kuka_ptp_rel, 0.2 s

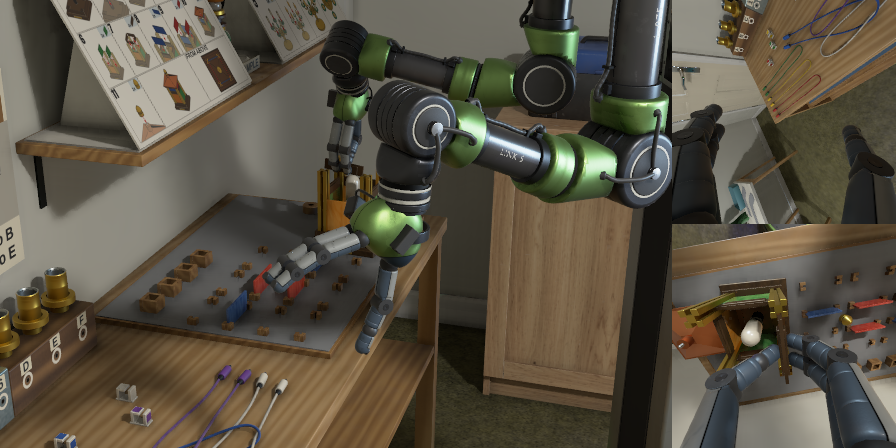R joints 15 -7 109 -36 -101 -86, 406 -363 184, 12 3 -99, 40 91 8, 4, tips 0 -12 145, 12 10 147, -12 10 147. L joints 29 -7 121 1 -109 -5, 461 419 272, 65 29 -71, -65 -29 -71, 126, tips 0 75 145, 12 -74 147, -12 -74 147. Torso joints 749. Base. Camera 480 1457 790, -3 -93 -37, -100 3 0

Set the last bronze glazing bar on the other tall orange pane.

R: PTP_REL {A1 0.09, A2 0.13, A3 -0.74, A4 0.04, A5 0.12, A6 -0.02}
R: GRIP(0.0)
